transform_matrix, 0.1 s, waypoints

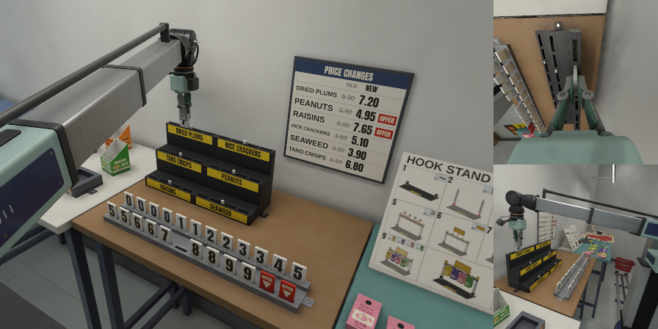R 381 -889 229, 0 0 -100, 1 -100 0, 5. Base. Camera -296 -53 612, 41 -78 -46, -87 -49 5
matrix: 1.000 0.008 -0.002 0.381 0.008 -1.000 0.001 -0.889 -0.002 -0.001 -1.000 0.229; gripper: 0.005
base: 0.000 0.000 0.000

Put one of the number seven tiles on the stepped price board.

matrix: 1.000 0.000 0.000 0.381 0.000 -1.000 0.000 -0.889 0.000 0.000 -1.000 0.223; gripper: 0.020
base: -0.001 0.000 0.000
